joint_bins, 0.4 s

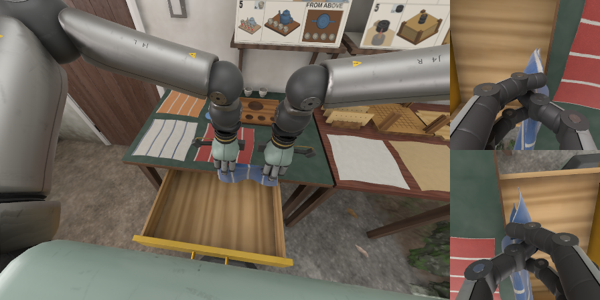R joints 116 27 -111 121 -71 15 2, 432 -103 909, 0 0 -100, -100 -1 0, 0, tips 0 3 141, 23 -11 139, 0 18 147, -23 -2 144. L joints 115 19 -109 117 -70 15 8, 430 46 909, 1 0 -100, 100 1 1, 0, tips 0 2 143, 23 13 139, 0 -13 148, -23 3 143. Torso joints 655. Base. Camera 130 9 1376, 62 8 -78, 13 -99 0

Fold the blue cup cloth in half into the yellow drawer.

119 126 124 127 132 117 128 0 128 128 128 128 128 128 128 128 128 128 128 128 119 126 123 127 132 117 128 0 128 128 129 128 128 128 128 128 128 128 128 128 128 128 128 128
